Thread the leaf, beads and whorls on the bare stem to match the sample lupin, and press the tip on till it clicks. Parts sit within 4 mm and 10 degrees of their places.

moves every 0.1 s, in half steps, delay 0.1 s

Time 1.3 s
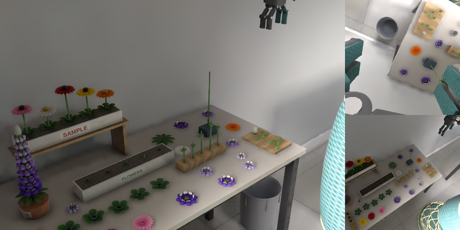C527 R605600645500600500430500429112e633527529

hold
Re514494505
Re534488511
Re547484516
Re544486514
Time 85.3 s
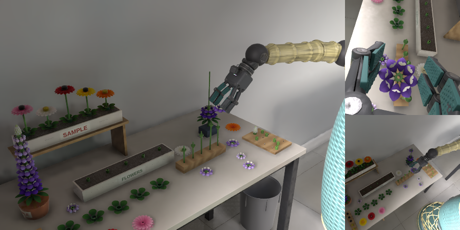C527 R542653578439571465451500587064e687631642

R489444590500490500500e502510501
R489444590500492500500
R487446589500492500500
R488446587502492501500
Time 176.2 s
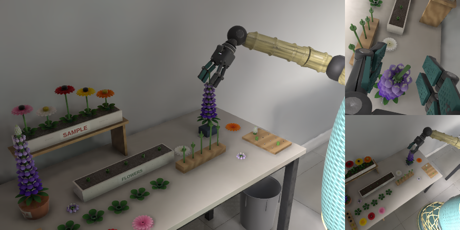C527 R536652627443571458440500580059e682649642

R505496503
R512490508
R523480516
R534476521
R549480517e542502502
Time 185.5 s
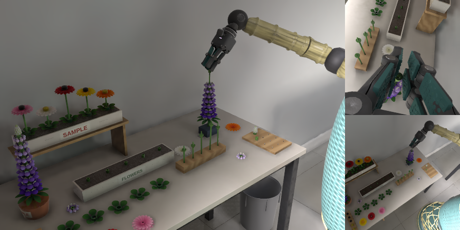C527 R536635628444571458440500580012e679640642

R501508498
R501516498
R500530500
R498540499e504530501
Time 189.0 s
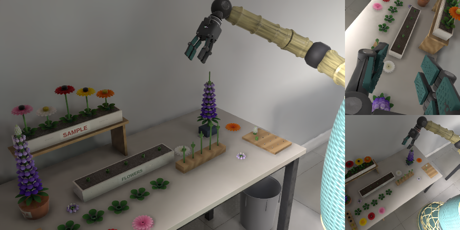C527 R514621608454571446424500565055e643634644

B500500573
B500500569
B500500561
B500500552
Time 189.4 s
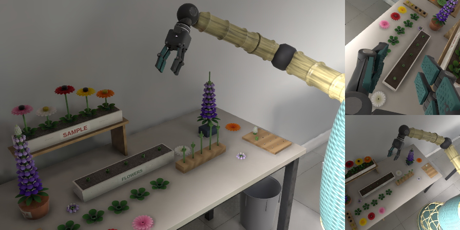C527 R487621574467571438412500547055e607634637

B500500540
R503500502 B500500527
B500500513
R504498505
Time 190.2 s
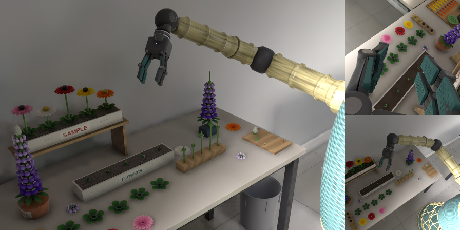C527 R477621556474571434407500538055e593634632

hold
R495504494500502500500
R486512488503504499500
R473526479504506498500
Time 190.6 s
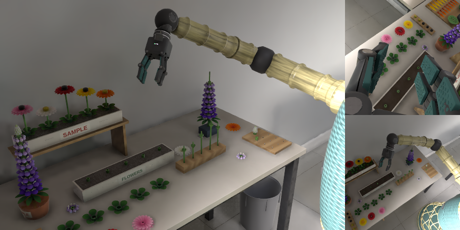C527 R477622555473571435408500538055e592634631

R461538468506510499500
R450554460507514497500
R443562453507516497500
R439566451508516496500
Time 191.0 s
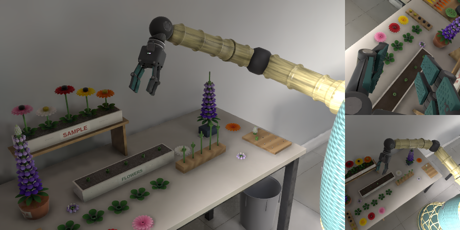C527 R468631548469574440411500546055e586634626

R438566450508516496500
R437566451508518496500
R438568450508518496500
R439566451508516496500e453510453
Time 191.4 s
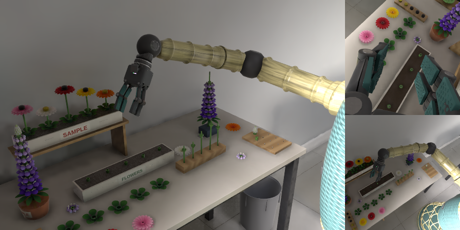C527 R454646537466578448417501556055e576635617

R439566451507516497500e452510450
R438568452508518496500e454506446
R437566451508518496500e450506439
R438564450508518496500e450510436
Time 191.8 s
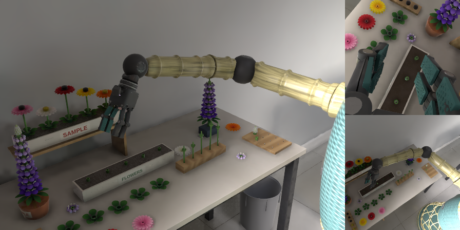C527 R441661527463582457425501566055e565637605

R439568451506518495500e450510431
R439568451506516495500e452508425
R439570451506516495500e451518420
R438564450506518495500
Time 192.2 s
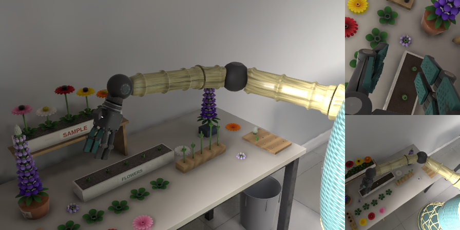C527 R427675516462586465433501574055e554639588

R438566450506518495500
R439566451508518496500
R441568452506516495500
R449564457505514496500
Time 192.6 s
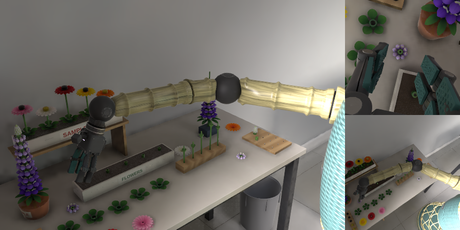C527 R414690505463589474443500582055e544644566

R456560465504512498500
R470550480503510499500
R485544487501506498500
R493528495
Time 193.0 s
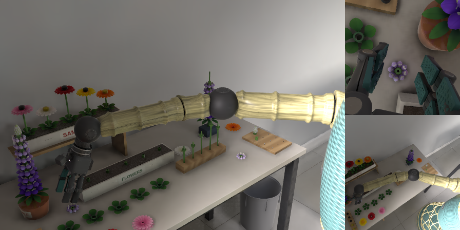C527 R406702499463591478449500586055e540649550

R498516496
hold
hold
R501500503
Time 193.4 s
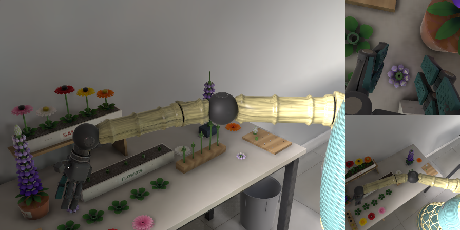C527 R405705498464591478450500586055e540650549

hold
hold
R500504500
R499508502500502500500
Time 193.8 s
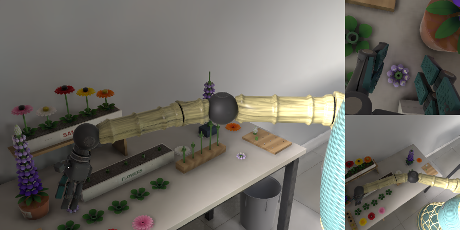C527 R405705499464591478450500586055e540651550

R498516503
R499522504
R501524503
R499520502
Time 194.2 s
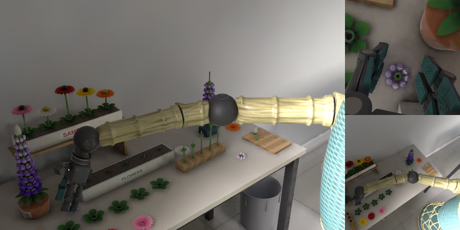C527 R405709499463591479450500587055e540653549

R500514500
R501508498
hold
hold
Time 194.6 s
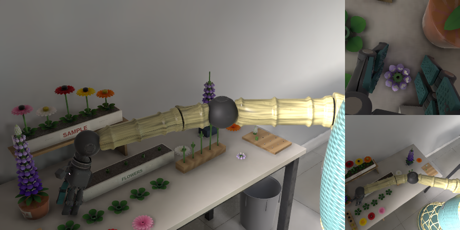C527 R405712499463591479450500587055e540654549

R500500500502500501487
hold
hold
hold
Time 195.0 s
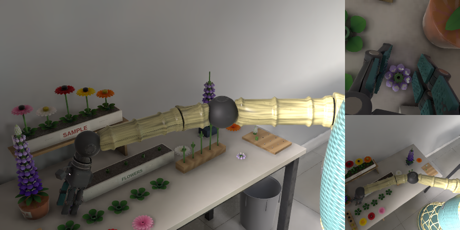C527 R405712499463591479450499587043e540654549

hold
hold
R500500500500500500497
R500500500500500500490
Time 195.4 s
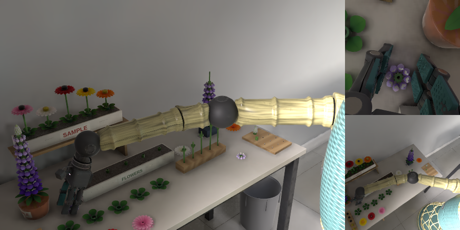C527 R405712499463591479450499587042e540654549

R500500500500500500490
R500500500500500500504
R500500500500500500505
hold
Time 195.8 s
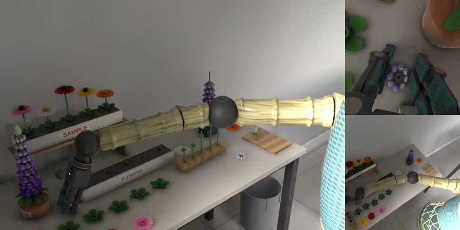C527 R405712499463591479450500587044e540654549

hold
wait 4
R501500498
hold
hold
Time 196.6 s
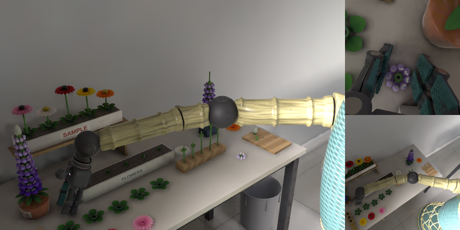C527 R405712499463591479450500587041e540654549

hold
R500492500
R500480500
R502460501
R505442503
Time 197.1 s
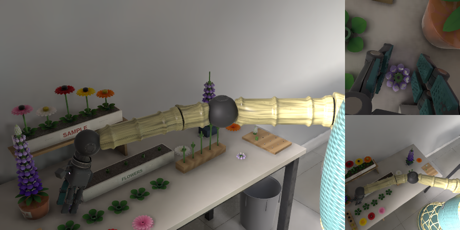C527 R405709499463591479450500587041e540652550

R514430515500502500500
R528430527
R546436546498504499500
R561448559498504499500
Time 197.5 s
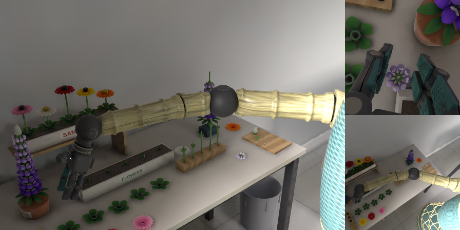C527 R410695503462590480452499588041e544643563

R568454567498504499500
R571458569498504499500
R574460573499504497500
R574460573499504497500
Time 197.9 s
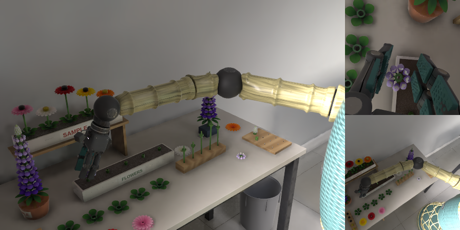C527 R424685518461590481455499589041e554636588

R572460572499504497500e559478590
R575460571499504497500e562482587
R574460573501504498500e565478582
R574458573500504500500e566478577
